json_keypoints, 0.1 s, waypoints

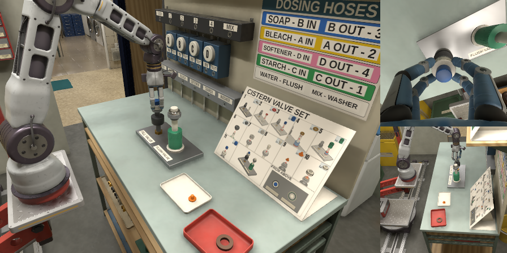R 775 95 166, 0 -1 -100, -37 -93 1, 30, tips 19 -23 146, 18 23 146, -18 24 146, -18 -23 146. Camera 350 -830 621, 47 73 -49, 84 -54 0
{"arm": {"points": [775.0, 96.0, 286.4, 784.3, 118.3, 166.2, 765.8, 72.0, 166.5], "thumb": [18.9, -22.9, 145.9], "index": [18.4, 23.1, 146.4], "middle": [-18.4, 23.9, 146.2], "ring": [-18.4, -22.8, 146.1]}}

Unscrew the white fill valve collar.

{"arm": {"points": [774.9, 95.7, 287.0, 765.3, 108.9, 166.9, 784.9, 81.3, 167.1], "thumb": [18.8, -9.8, 142.3], "index": [18.4, 3.7, 139.8], "middle": [-18.4, 3.8, 139.6], "ring": [-18.4, -3.5, 139.6]}}
